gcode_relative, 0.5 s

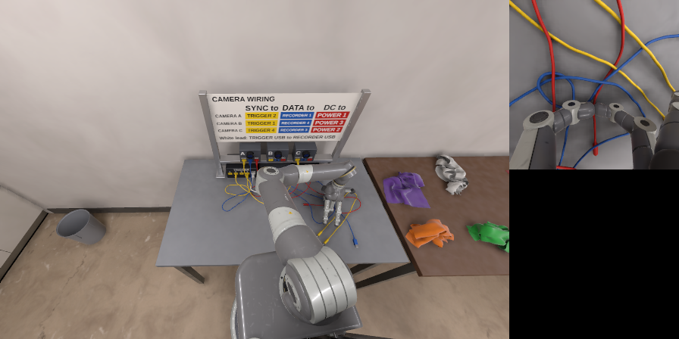R 462 -327 8, -12 8 -99, -95 26 14, 0, tips 0 -11 158, 30 126 156, 0 8 161, -30 126 155. Base. Camera 15 146 984, 61 -9 -79, -14 -99 0

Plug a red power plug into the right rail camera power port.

G91 G1 X-8.6 Y-28.9 Z2.8
